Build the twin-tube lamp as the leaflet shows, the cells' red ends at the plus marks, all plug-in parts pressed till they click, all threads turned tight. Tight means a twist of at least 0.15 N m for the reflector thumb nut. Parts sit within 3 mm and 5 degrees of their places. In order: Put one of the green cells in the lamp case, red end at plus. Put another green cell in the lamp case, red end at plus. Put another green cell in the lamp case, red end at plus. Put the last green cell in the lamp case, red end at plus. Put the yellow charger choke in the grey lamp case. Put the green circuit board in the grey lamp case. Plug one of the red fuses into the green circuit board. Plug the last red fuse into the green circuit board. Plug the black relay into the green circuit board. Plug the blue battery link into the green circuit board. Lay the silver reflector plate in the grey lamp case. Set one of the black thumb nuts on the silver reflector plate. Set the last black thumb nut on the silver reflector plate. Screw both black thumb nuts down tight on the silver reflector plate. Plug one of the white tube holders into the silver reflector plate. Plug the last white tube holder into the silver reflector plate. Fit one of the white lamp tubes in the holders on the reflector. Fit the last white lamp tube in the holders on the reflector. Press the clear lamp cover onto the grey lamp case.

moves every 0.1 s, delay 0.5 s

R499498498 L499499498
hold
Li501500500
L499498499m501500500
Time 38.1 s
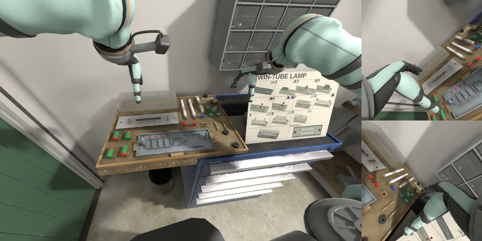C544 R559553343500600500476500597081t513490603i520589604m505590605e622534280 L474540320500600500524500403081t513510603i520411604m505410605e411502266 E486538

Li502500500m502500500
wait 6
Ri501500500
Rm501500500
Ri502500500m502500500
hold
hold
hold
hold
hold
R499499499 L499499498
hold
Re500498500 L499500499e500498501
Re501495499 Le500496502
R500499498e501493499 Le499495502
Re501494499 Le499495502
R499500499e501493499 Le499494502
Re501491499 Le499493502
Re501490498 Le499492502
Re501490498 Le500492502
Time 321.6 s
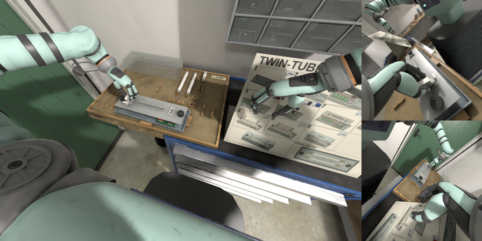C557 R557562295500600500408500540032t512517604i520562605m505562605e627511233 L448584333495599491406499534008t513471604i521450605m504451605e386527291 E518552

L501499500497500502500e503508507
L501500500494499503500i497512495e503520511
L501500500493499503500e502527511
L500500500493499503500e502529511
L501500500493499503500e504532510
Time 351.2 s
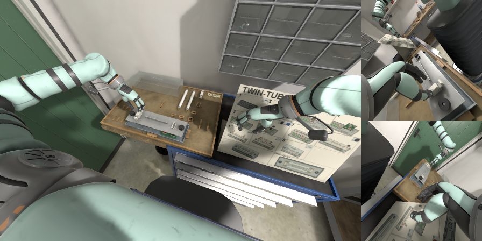C554 R560584302500600500408500540032t512517604i520562605m505562605e628519242 L450598340500600500405500530027t513481605i520441605m505441605e384548293 E518552

R500498499e501511498 Le500506501
Re500509499 L500499498e500506501
R500500498 Le500505500
L500498499
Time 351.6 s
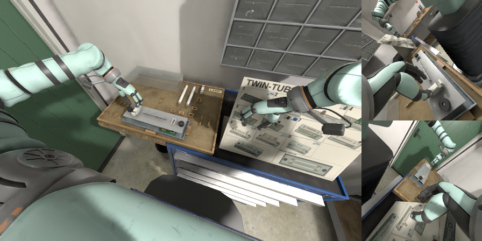C555 R559575300500600500408500540032t512517604i520562605m505562605e628516239 L450590338500600500405500530027t513481605i520441605m505441605e383543291 E518552

hold
hold
hold
hold
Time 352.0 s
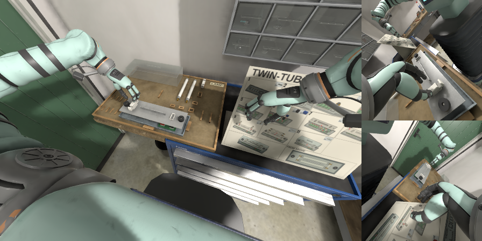C556 R558569298500600500408500540032t512517604i520562605m505562605e627513236 L449583336500600500405500530027t513481605i520441605m505441605e383538289 E518552

hold
L520502510502500500500t500502500i500498500m500498500
L539505520503500499500
L546506524504500499500
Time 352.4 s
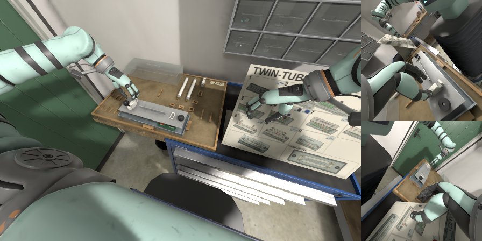C556 R558568298500600500408500540032t512517604i520562605m505562605e627513236 L449583336500600500405500530027t513481605i520441605m505441605e383538289 E518552

L546506525504500499500
L546505524505500498500
L546505523505500498500
L545505523505500499500
L546505523505500499500
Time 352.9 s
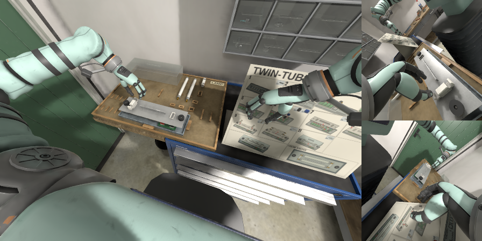C556 R558568298500600500408500540032t512517604i520562605m505562605e627513236 L460585342501600502405500531030t513482605i520440605m505439605e391548301 E518552

L546505524505500498500
L546505525505500498500
L545506524505500499500
L545506524505500499500
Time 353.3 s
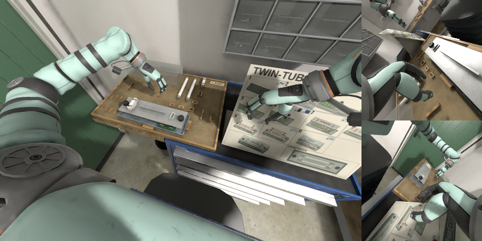C556 R558568298500600500408500540032t512517604i520562605m505562605e627513235 L480588353503600507405500531031t513482605i520439605m505439605e406556313 E518552

L545505524506500498500
L545505523506500498500
L544505523505499499500
L542505522505499499500
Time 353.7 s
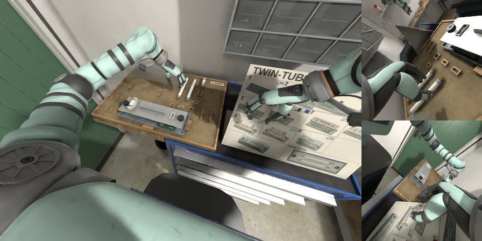C556 R558569298500600500408500540032t512517604i520562605m505562605e627513235 L500591365504599513405500531031t513482605i520439605m505439605e426560322 E518552

L531505516505500499500
L519506510
L508505504
L501502500
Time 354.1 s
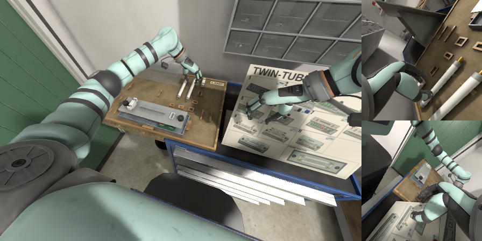C556 R558569297500600500408500540032t512517604i520562605m505562605e627513235 L520594376507598518405500532031t513482605i520439605m505439605e449559326 E518552

L498500499
hold
L499499499
hold
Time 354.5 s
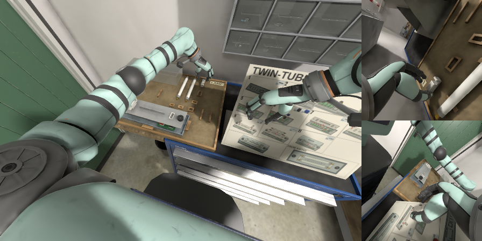C556 R558569297500600500408500540032t512517604i520562605m505562605e626513235 L532597383507597522405500532031t513482605i520439605m505439605e464556324 E518552

hold
hold
hold
hold
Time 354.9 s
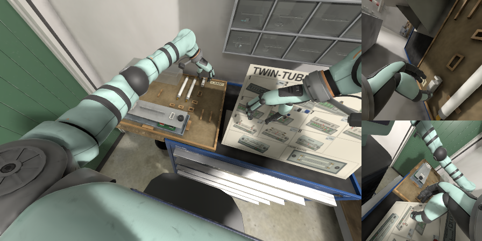C556 R558569297500600500408500540032t512517604i520562605m505562605e627513235 L532597383507597523405500532031t513482605i520439605m505439605e465557324 E518552

hold
L498498498
L497498498
L497499498
hold
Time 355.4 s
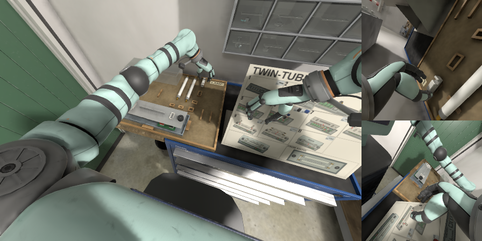C556 R558569297500600500408500540032t512517604i520562605m505562605e627513235 L532597383507597523405500532031t513482605i520439605m505439605e465557324 E518552

hold
hold
L498504498t500495500i500505500m500505500
L498510498
L498510498t500498500i500501500m501500500
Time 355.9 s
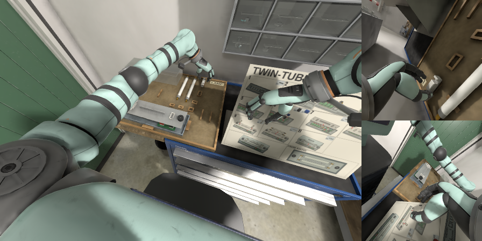C556 R558569297500600500408500540032t512517604i520562605m505562605e627513235 L531597383507597523405500532031t513482605i520439605m505439605e464557324 E518552

L499506498t501491498i499504499m500503499
L499502498t500499500i500501500m500501500
Lt500494498i500504499m500504499
Lt500490497i500506498m500506498
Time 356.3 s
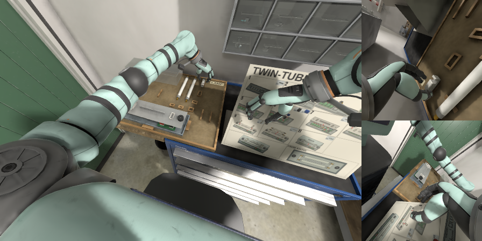C556 R558569297500600500408500540032t512517604i520562605m505562605e627513235 L531600383507597523405500532024t513479605i520443606m505442605e464558324 E518552

Lt500502500i500499500m500500501
Lm500498501
Lt500507502m500497501
Lt500504501m500499500
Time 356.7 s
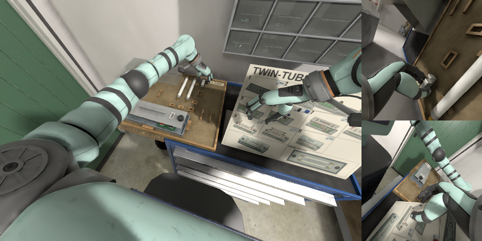C556 R558569297500600500408500540032t512517604i520562605m505562605e627513235 L531602383507597523405500532018t513475604i520445605m505444605e464559324 E518552

Lt500496500i500504500m500505500
Lm500505500
Lt500495500i500504500m500505500
Lt500496500i500504500m500505500
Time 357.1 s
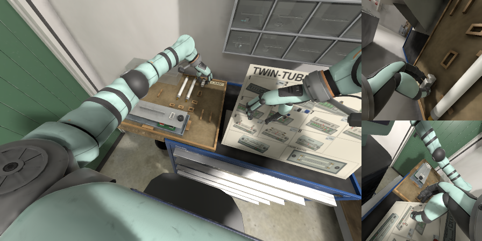C556 R558569297500600500408500540032t512517604i520562605m505562605e627513235 L531602383507597523405500532019t513476604i520444605m505444605e464559324 E518552

Lt500501500i500504500m500501500
Lt500498499i500501499m500502499
Lt500491498i499502499m500504498
Lt501485495i499505498m500507497
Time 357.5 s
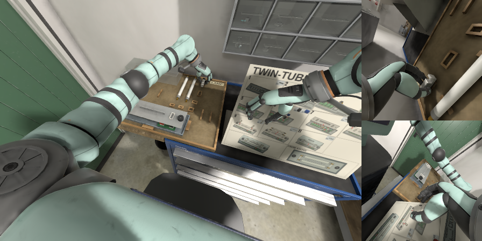C556 R558569297500600500408500540032t512517604i520562605m505562605e627513235 L531602383507597523405500532013t513473604i520448605m505448605e464559324 E518552

Lt501484495i499506498m499507497
Li499508497m499508496
hold
hold
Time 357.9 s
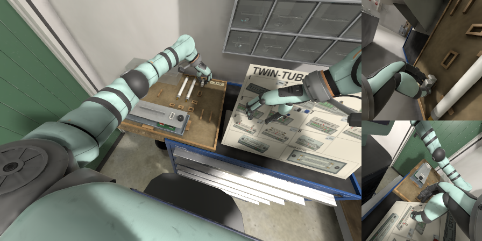C556 R558569297500600500408500540032t512517604i520562605m505562605e627513235 L531602383507597523405500532011t513473604i520449605m505450605e464559324 E518552

L499492498i499507498
L498484498
L496470494
L492460488
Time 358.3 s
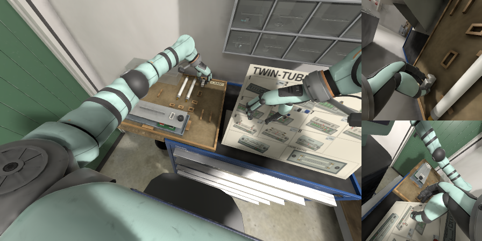C556 R558569297500600500408500540032t512517604i520562605m505562605e627513235 L531602383507597523405500532009t513471604i520450605m505450605e464559324 E518552

L484466476500500499500e461495505
L476478464
L472489457
L471496455499501500500
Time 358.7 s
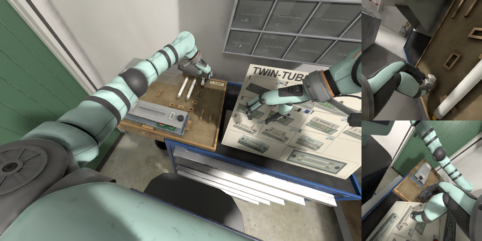C556 R558569297500600500408500540032t512517604i520562605m505562605e627513235 L531595382507597523405499532009t513472604i520450605m505450605e461557325 E518552

L471499455
L472499455
L472500454498501500500
L472499454
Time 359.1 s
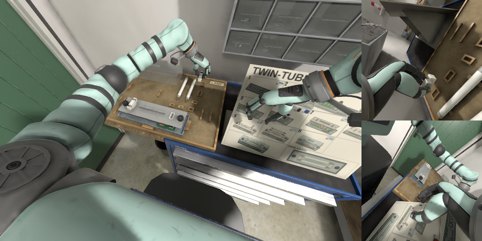C556 R558569297500600500408500540032t512517604i520562605m505562605e627513235 L522585368508597524405500531009t513472604i520450605m505450605e440557326 E518552

L471499454
L472499455
L473500456499501500500
L474501459
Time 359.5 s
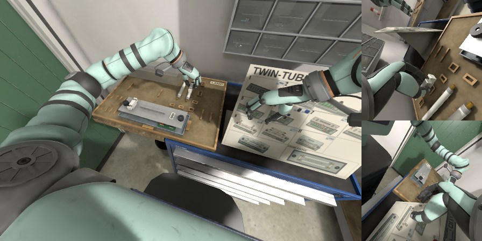C556 R558569297500600500408500540032t512517604i520562605m505562605e627513235 L510585349508597524405500532009t513472604i520450605m505450605e420559320 E518552

L481505469
L489507480498501501500t502485494m500508497
L495506491
L498503497
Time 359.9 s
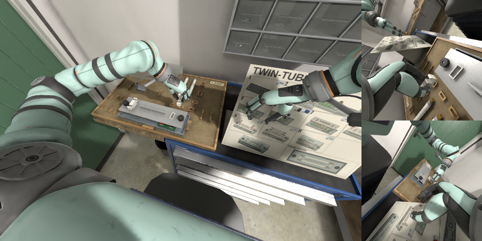C556 R558569298500600500408500540032t512517604i520562605m505562605e627513236 L498585329508597525405500532009t513472604i520450605m505450605e404556312 E518552

L500501499
hold
hold
hold
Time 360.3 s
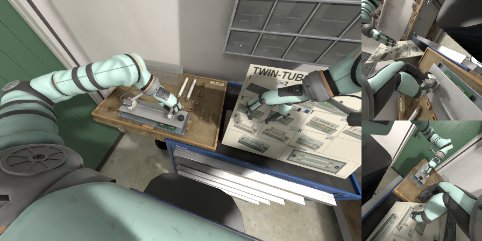C556 R558569298500600500408500540032t512517604i520562605m505562605e627514236 L492588320508597523406500533009t513471604i520450605m506450605e397555307 E518552

hold
hold
hold
hold
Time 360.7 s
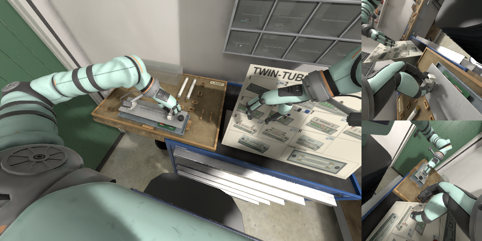C556 R558569298500600500408500540032t512517604i520562605m505562605e627513236 L492589320508597523406500533009t513471604i520450605m506450605e397555306 E518552

L501499500
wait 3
L500500499500502499500
L500502499500504498500
L500504499
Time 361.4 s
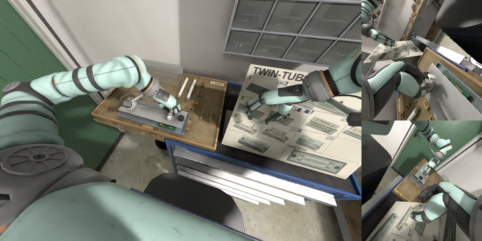C556 R558569298500600500408500540032t512517604i520562605m505562605e627513236 L492589320508597523406500533009t513471604i520450605m506450605e397555307 E518552

L500504499
L500503499
hold
hold
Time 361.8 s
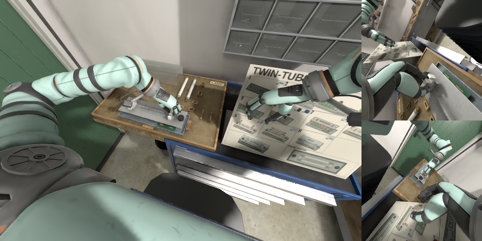C556 R558569298500600500408500540032t512517604i520562605m505562605e627513236 L492589320510597522407501536009t513471604i520450605m506450605e397556306 E518552

hold
hold
L500500499t503479492i498511496m499511495
L500499498t503476490i497512495m499513494
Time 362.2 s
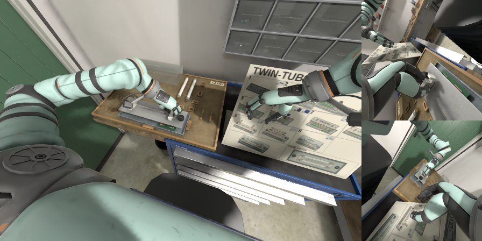C556 R558569298500600500408500540032t512517604i520562605m505562605e627514236 L492591320510597522407502537009t513471604i520450605m506450605e397557306 E518552

L500502498i497513495
L500505499
L500506499i499512495
L500507499t503475489
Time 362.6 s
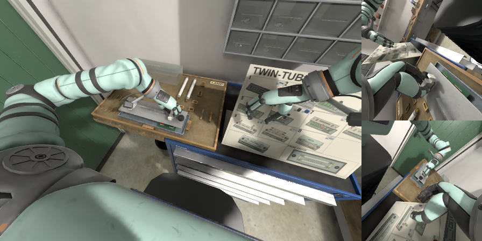C556 R558569298500600500408500540032t512517604i520562605m505562605e627514236 L492591320510597522407502536009t513471604i520450605m506450605e397557306 E518552

L500507500
L500507500
hold
hold
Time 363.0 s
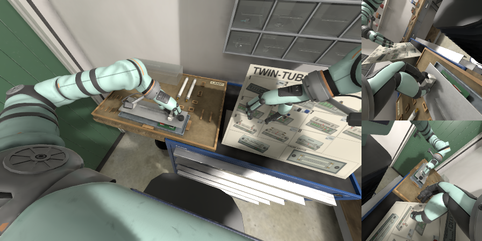C556 R558569298500600500408500540032t512517604i520562605m505562605e627514236 L492591320511597523407502536008t513471604i519451605m507451605e397558306 E518552

hold
hold
hold
Lt504472487i497512495m497513494
L500507499t504471486
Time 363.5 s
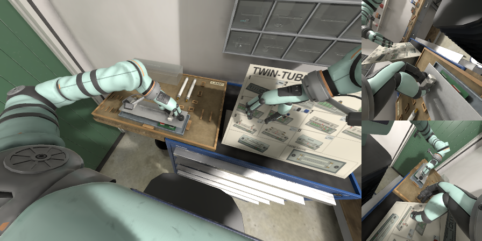C556 R558569298500600500408500540032t512517604i520562605m505562605e627514237 L492592321511597523407502536008t513472604i520451604m507451604e397558306 E518552

hold
L501507500
hold
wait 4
L501507500
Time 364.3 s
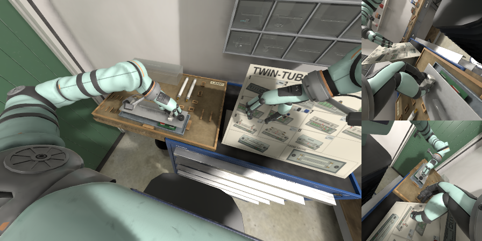C556 R558569298500600500408500540032t512517604i520562605m505562605e627514237 L492592320511597523407502537008t511472604i518451604m504451604e397558306 E518552

L500507499
L500508499
hold
L500507499
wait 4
L500504499
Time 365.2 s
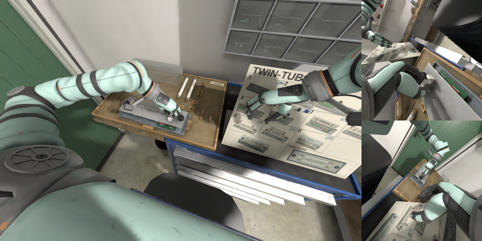C556 R558569298500600500408500540032t512517604i520562605m505562605e627514236 L492592320511597523407502536008t511472604i518451604m504451605e396558306 E518552

L500501499
L500499499
L500498498
L500497498
L500497498
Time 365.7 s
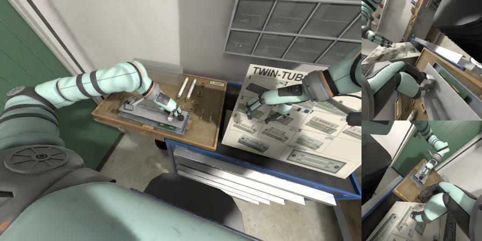C556 R558569298500600500408500540032t512517604i520562605m505562605e627514236 L492592320511597523407502536008t511472604i518451604m504451605e396558306 E518552

hold
hold
hold
L500499498t502485495i500507498m500507497
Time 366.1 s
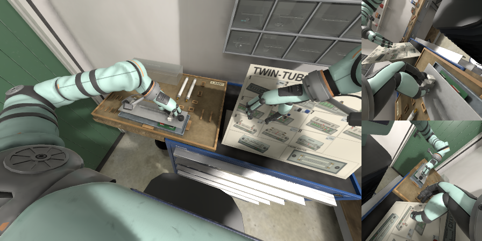C556 R558568298500600500408500540032t512517604i520562605m505562605e627513235 L492592319510597522407502537008t512471604i519451605m504451605e396558305 E518552

L500500498t500501500i500501500m500501500
Li500499500m500499500
Lt500501500i499498500m500498500
L500498499t501501500i500497500m500498500
L500494499t501502500i500497500m500497500
L500489499t501504500i501496500m500495500
L500485499m501496500
L500489499m501497500
Li501499500
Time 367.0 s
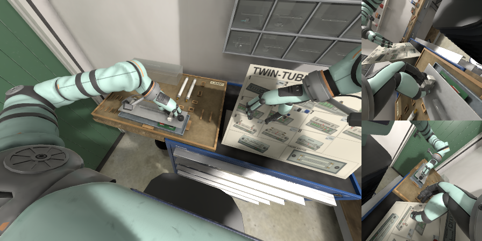C556 R558569298500600500408500540032t512517604i520562605m505562605e627513236 L492592319510597522407502537013t511475604i518449605m504449605e396558305 E518552

Lt501500500m501499500
Li500499500
L501498502499501500500t500502500i500496500m500497500
L508494518498500501500t500505500i500494500m500494499
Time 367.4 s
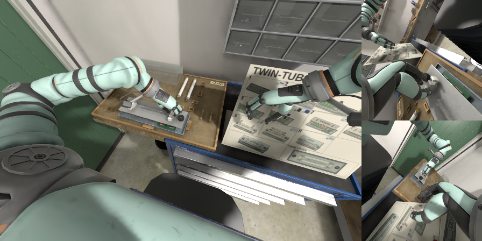C556 R558569298500600500408500540032t512517604i520562605m505562605e627513236 L492587319510597522407501537021t512478604i519445605m504445605e396555306 E518552

L515490534496499502500m500495500
L519493542495499502500
L520497545495499502500
L520498545495498502500
L519498544495498502500
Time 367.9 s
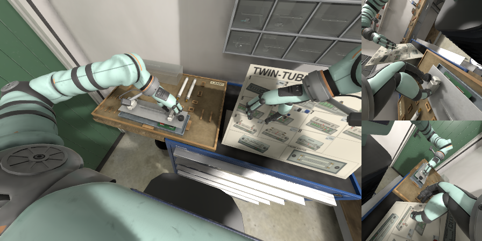C556 R558569298500600500408500540032t512517604i520562605m505562605e627513236 L493587321510597521407502537024t513479604i520442605m505442605e399555309 E518552

L519498544495498503500
L519499544496498503500
L519502543496498502500
L518507540496498502500
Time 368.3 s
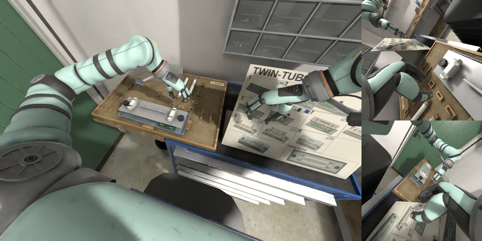C556 R558569298500600500408500540032t512517604i520562605m505562605e627513235 L501585340507599513407502536032t513483604i520438605m505438605e414556318 E518552

L513518530498499502500
L508527519500499501500
L503526510
L500520504501500500500
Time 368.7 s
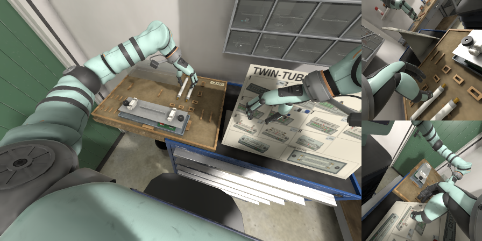C556 R558569298500600500408500540032t512517604i520562605m505562605e627513235 L509585360502600504406501533032t513483604i520438605m505438605e434554325 E518552

L499512501
L499505499
hold
hold
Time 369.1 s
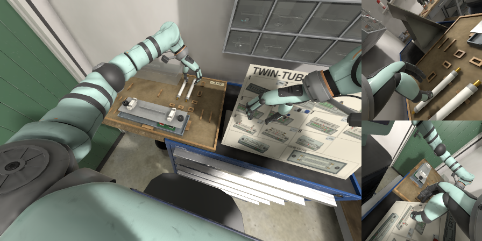C556 R558569297500600500408500540032t512517604i520562605m505562605e627513235 L514594371500600499405501532032t513483604i520438605m505438605e447557326 E518552

hold
hold
hold
hold
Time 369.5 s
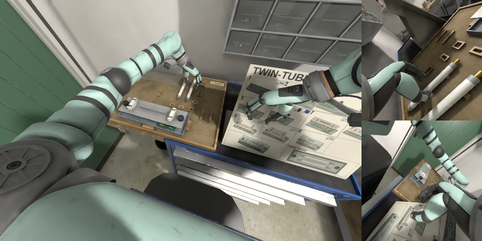C556 R558569297500600500408500540032t512517604i520562605m505562605e627513235 L515599372500600499405501532032t513483604i520438605m505438605e448559326 E518552

hold
hold
L499498498
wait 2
L499505499500499500500t500497500i500502500m500503500
L499511499500498501500t500495500i500504500m500505500
L499510498m500505500
L499507499t500499500i500499500m500501500
